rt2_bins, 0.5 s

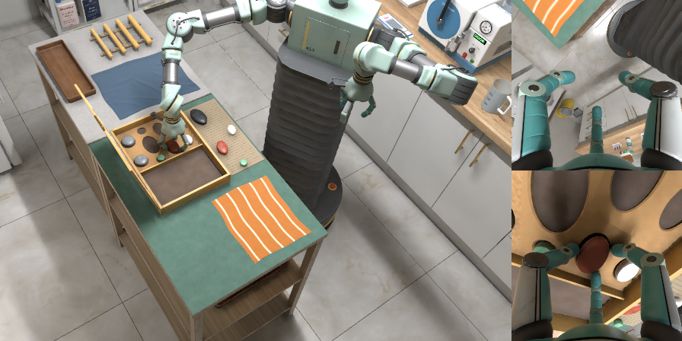R 490 -410 34, 0 1 -100, -84 54 1, 55, tips 0 -38 147, 30 16 146, -31 16 146. L 358 193 422, 0 0 -100, -64 -77 0, 73, tips 0 45 146, 39 -22 146, -39 -22 146. Base. Camera 1543 291 1604, -56 -19 -81, -42 90 9

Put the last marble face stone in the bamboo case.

0 112 142 159 128 128 121 167 128 132 127 124 127 127 132 127 127 128 128 128 128 128 128 123 128 128 128 128 128 128 128 128 128 128 128 128
